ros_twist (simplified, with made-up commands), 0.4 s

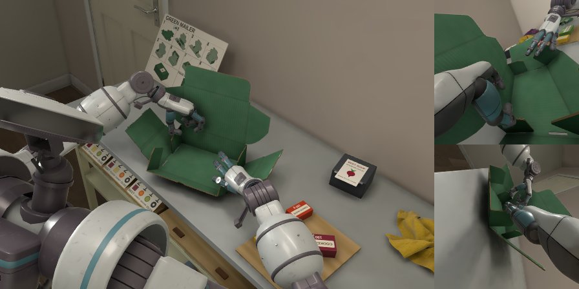R 684 -202 57, 63 0 -78, 35 89 28, 35, tips 73 128 91, 37 177 119, 6 189 126. L 807 79 91, 2 -27 -96, -35 90 -26, 27, tips 25 -25 133, 25 -90 135, 8 -54 93. Base. Camera -271 -556 1059, 70 34 -63, 45 -89 2

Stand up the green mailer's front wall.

right_twist: {linear: {x: 0.099, y: 0.019, z: -0.036}, angular: {x: 0.26, y: 0.66, z: -0.01}}
right_gripper: {position: 0.035}
right_thumb: {thumb_x: -0.003, thumb_y: 0.000, thumb_z: 0.000}
right_index: {index_x: 0.000, index_y: 0.000, index_z: 0.000}
right_middle: {middle_x: 0.000, middle_y: 0.000, middle_z: 0.000}
left_twist: {linear: {x: 0.000, y: 0.000, z: 0.000}, angular: {x: 0.00, y: 0.00, z: 0.00}}
left_gripper: {position: 0.028}
left_thumb: {thumb_x: 0.000, thumb_y: 0.000, thumb_z: 0.000}
left_index: {index_x: 0.000, index_y: 0.000, index_z: 0.000}
left_middle: {middle_x: 0.000, middle_y: 0.000, middle_z: 0.000}
cmd_vel: {linear: {x: 0.000, y: 0.000}, angular: {z: 0.000}}
